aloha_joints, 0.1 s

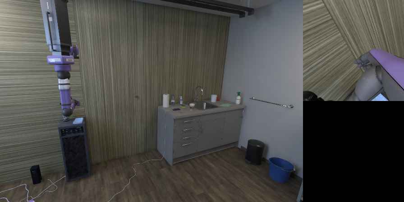R joints -26 -16 116 -1 -31 74, 415 253 235, 34 83 -44, 92 -38 -1, 93, tips 15 -10 121, 21 103 119, 4 105 123, -13 106 119, -28 102 98. Torso joints 523. Base. Camera -1345 -1133 772, 96 17 -24, 17 -98 0
[-0.461, -0.271, 2.029, -0.026, -0.547, 1.298, 1.00, 0.015, -0.010, 0.121, 0.021, 0.103, 0.119, 0.004, 0.105, 0.123, -0.013, 0.106, 0.119, -0.028, 0.102, 0.098, 0.523, 0.000, 0.000, 0.000]

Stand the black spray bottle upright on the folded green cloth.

[-0.457, -0.271, 2.030, -0.032, -0.547, 1.299, 1.00, 0.015, -0.010, 0.121, 0.021, 0.104, 0.119, 0.004, 0.106, 0.123, -0.013, 0.106, 0.119, -0.028, 0.102, 0.098, 0.523, -0.008, 0.014, 0.025]
